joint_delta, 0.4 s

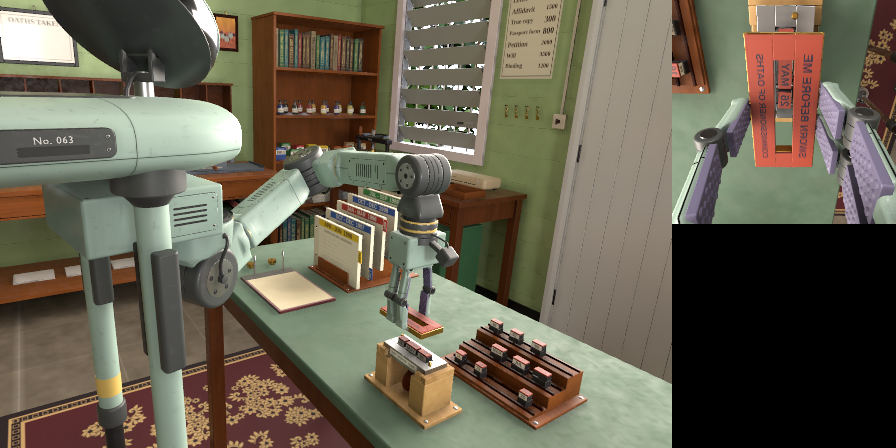R joints -19 111 71 119 63 96 -3, 494 -275 162, 0 0 -100, -98 18 0, 52. Torso joints 578. Base. Camera -141 -730 534, 67 69 -27, 73 -69 4

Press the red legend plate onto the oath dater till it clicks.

R530477535510538475483490 B500500500
